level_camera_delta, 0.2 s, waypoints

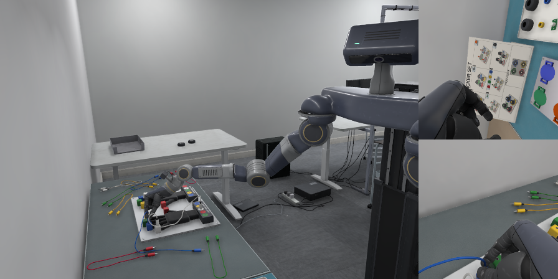R -279 616 1151, -28 84 -46, -86 0 51, 0, tips 16 39 125, 16 54 126, 7 45 63, -10 42 56, -22 42 51. L 359 375 352, 1 77 -64, 100 0 2, 12, tips 15 -28 124, 15 -66 126, 7 -43 74, -10 -40 66, -21 -39 60. Base. Camera 1451, -1 25 97, 100 4 0

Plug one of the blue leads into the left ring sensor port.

R500498500500500500500t502525489i505476489m500499500r500500500l500500500 L500500501500500500501t500500500i500500500m500500500r500500499l500500500 B500500500
